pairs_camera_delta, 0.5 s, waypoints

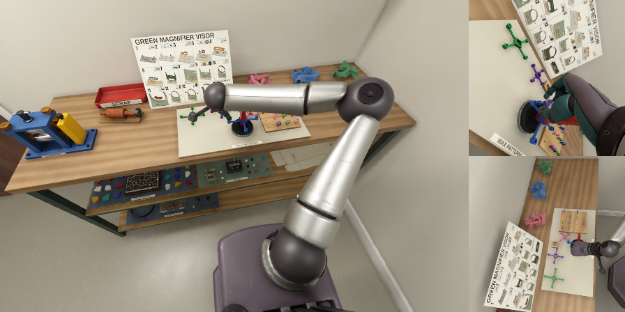R -27 -168 769, 37 38 85, -38 -78 51, 10, tips 15 29 124, 15 64 126, 6 44 73, -10 41 65, -21 39 57. Base. Camera 642, 0 -57 -82

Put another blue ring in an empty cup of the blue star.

position x=+6 y=-65 z=-91 grip=-1 thumb thumb_x=+0 thumb_y=+0 thumb_z=+0 index index_x=+0 index_y=+0 index_z=+0 middle middle_x=+0 middle_y=+0 middle_z=+1 ring ring_x=+0 ring_y=-1 ring_z=+1 little little_x=+0 little_y=+0 little_z=+2 | base forward=+0 left=+0 turn_left=+0.0
